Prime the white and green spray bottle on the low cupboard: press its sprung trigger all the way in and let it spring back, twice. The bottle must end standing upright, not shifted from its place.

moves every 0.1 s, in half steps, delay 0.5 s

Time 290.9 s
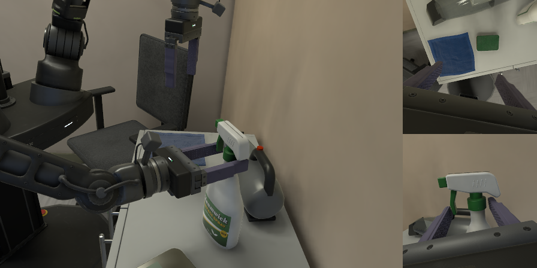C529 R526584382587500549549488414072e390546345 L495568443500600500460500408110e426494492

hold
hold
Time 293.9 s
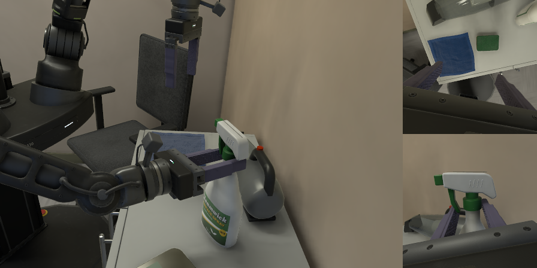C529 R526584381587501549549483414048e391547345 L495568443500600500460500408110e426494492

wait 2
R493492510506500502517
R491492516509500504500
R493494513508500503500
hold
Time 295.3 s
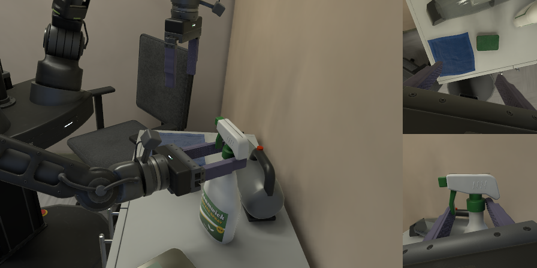C529 R525583383587500549549489414065e390547345 L495568443500600500460500408110e426494492

hold
hold
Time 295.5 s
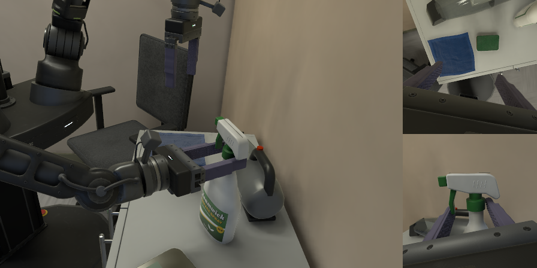C529 R525583383587500549549489414069e390547345 L495568443500600500460500408110e426494492

hold
hold
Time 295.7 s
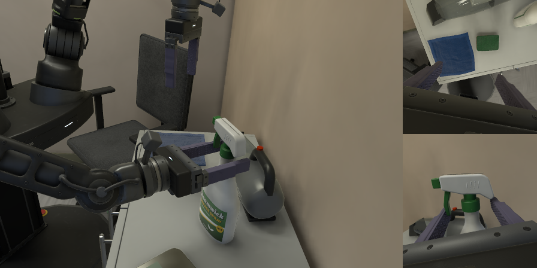C529 R526584383587500549549489414084e390547345 L495568443500600500460500408110e426494492

R497500500
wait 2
R500500500
hold
R496500499500500500526
R481498492
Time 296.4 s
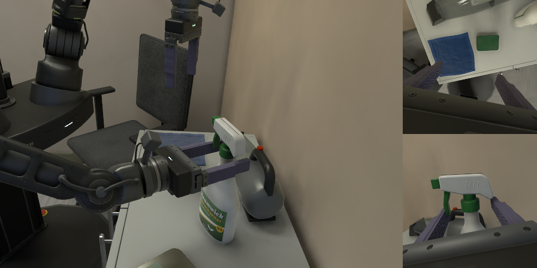C529 R525584383587500549549489414084e390547345 L495568443500600500460500408110e426494492

R464498482
R442498471
R428498463e442480485
R425498461
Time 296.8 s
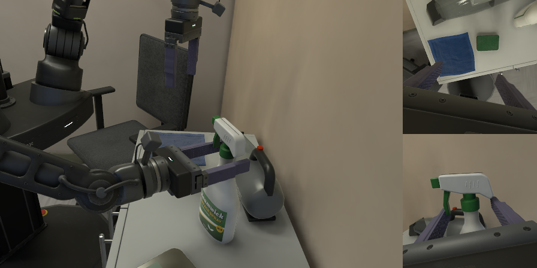C529 R525584382587500549549489414084e390547345 L495568443500600500460500408110e426494492

R433498467
R458498482
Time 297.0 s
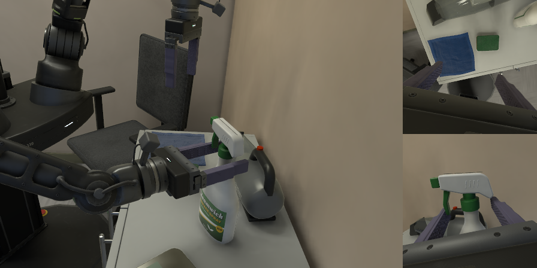C529 R524584382587500549549489414084e389546344 L495568443500600500460500408110e426494492

hold
hold
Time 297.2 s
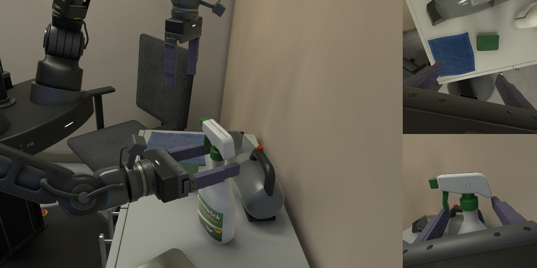C529 R518584378587500549549489413092e384544343 L495568443500600500460500408110e426494492

hold
hold
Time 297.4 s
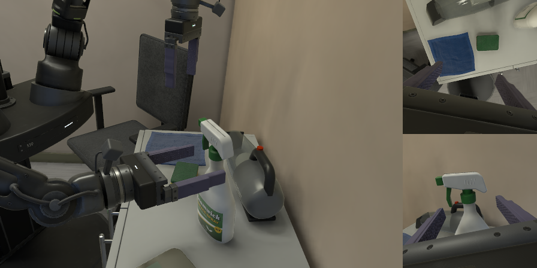C529 R508584372587500549548489413110e374540341 L495568443500600500460500408110e426494492

hold
hold
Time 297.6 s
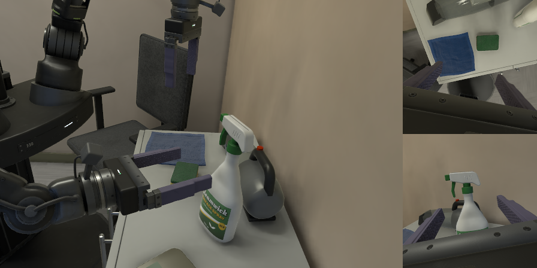C529 R505584371587500549549489413110e373540341 L495568443500600500460500408110e426494492

hold
hold
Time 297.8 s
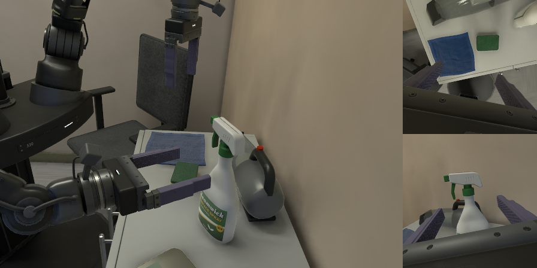C529 R505584371587500549549489413110e373540341 L495568443500600500460500408110e426494492

hold
hold
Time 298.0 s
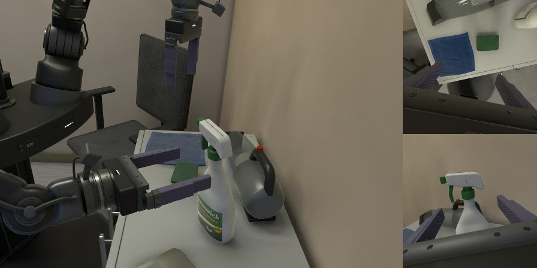C529 R505584371587500549549489414110e373540341 L495568443500600500460500408110e426494492

hold
hold
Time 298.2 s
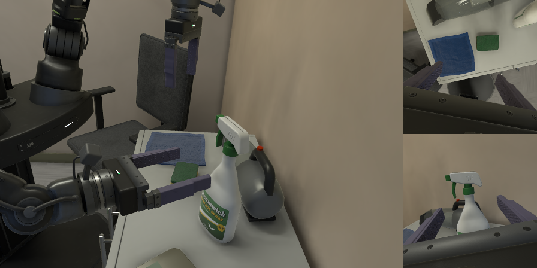C529 R505584371587500549549489414110e373540341 L495568443500600500460500408110e426494492

hold
hold
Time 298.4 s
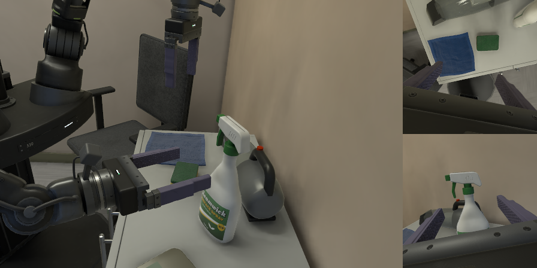C529 R505584371587500549549489414110e373540341 L495568443500600500460500408110e426494492

hold
hold
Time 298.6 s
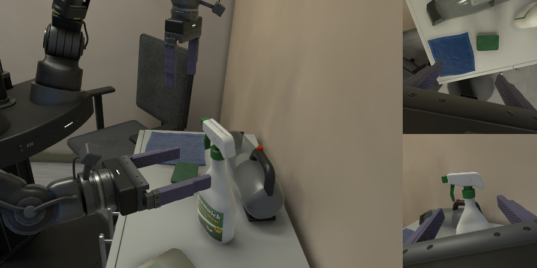C529 R505584371587500549549489414110e373540341 L495568443500600500460500408110e426494492

hold
hold
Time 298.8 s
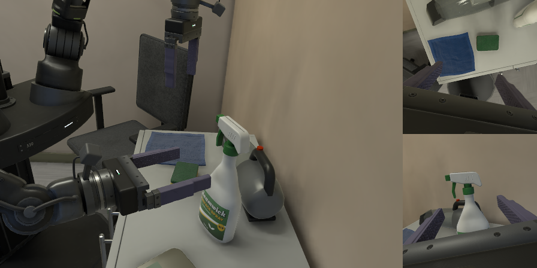C529 R505584371587500549549489414110e373540341 L495568443500600500460500408110e426494492

hold
hold
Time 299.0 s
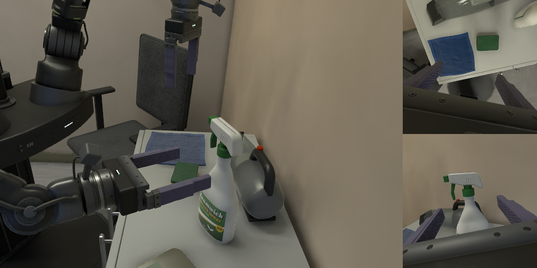C529 R505584371587500549549489414110e373540341 L495568443500600500460500408110e426494492

hold
hold
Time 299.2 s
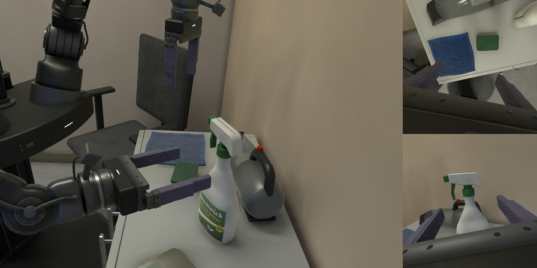C529 R505584371587500549549489414110e373540341 L495568443500600500460500408110e426494492

hold
hold
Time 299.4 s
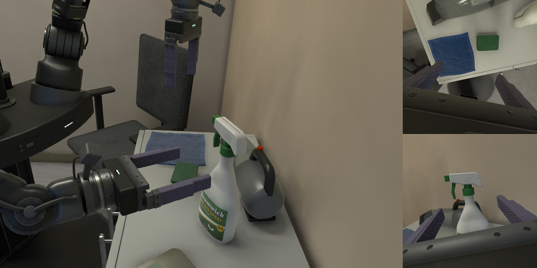C529 R505584371587500549549489414110e373540341 L495568443500600500460500408110e426494492

hold
hold
